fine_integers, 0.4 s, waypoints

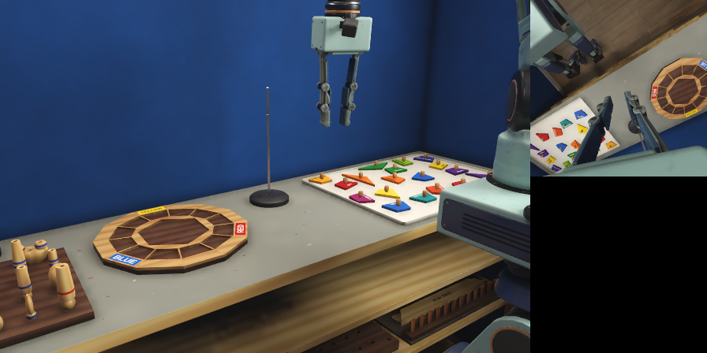R 307 226 297, 6 0 -100, 27 96 1, 29. Base. Camera -365 811 448, 81 -51 -30, -53 -85 -2
30744,22599,29699,4258,30506,74,2898,0,0,0

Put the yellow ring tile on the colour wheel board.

36073,9170,26828,8252,29051,-430,2897,-19,-14,-1
